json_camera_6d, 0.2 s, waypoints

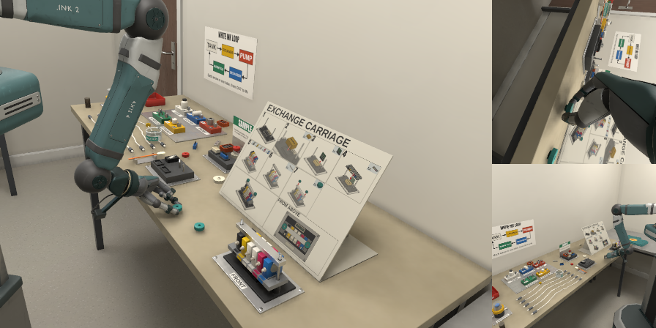R -186 112 982, 76 59 26, 2 -42 91, 11, tips 15 28 125, 15 63 126, 6 44 70. Base. Camera 541, 7 -90 -42
{"arm": {"position": [-0.186, 0.112, 0.982], "rotation": [-0.648, 0.684, 0.335, 0.023, -0.422, 0.906], "gripper": 0.011, "thumb": [0.015, 0.028, 0.125], "index": [0.015, 0.063, 0.126], "middle": [0.006, 0.044, 0.070]}, "base": [0.000, 0.000, 0.000]}

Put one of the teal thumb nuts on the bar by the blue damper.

{"arm": {"position": [-0.179, 0.092, 0.967], "rotation": [-0.642, 0.686, 0.343, 0.040, -0.417, 0.908], "gripper": 0.000, "thumb": [0.016, 0.037, 0.123], "index": [0.017, 0.054, 0.124], "middle": [0.006, 0.043, 0.068]}, "base": [0.000, 0.000, 0.000]}
